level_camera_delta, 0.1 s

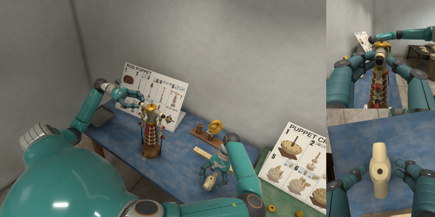R 261 934 509, -25 93 -27, -75 -1 67, 58, tips 0 -38 145, 12 37 147, -12 37 147. L -80 677 746, 84 -1 -54, -54 0 -84, 22, tips 0 20 145, 12 -19 146, -12 -19 146. Base. Camera 991, 3 69 73, 100 -4 0

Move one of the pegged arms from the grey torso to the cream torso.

R500500500500500500492t500505500i500496500m500495500 L500500500500500500492t500496500i500504500m500504500 B500500500
